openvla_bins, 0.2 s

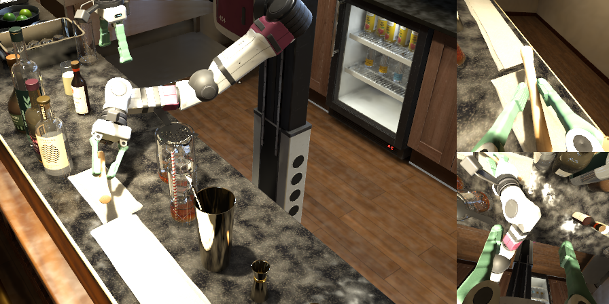R -282 -255 1379, 0 80 59, -59 -48 65, 100. L -297 48 1325, -10 93 -35, -88 -24 -41, 16. Camera 904, 0 -80 -59

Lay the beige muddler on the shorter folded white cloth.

128 128 128 128 128 128 255 127 136 142 140 127 114 1
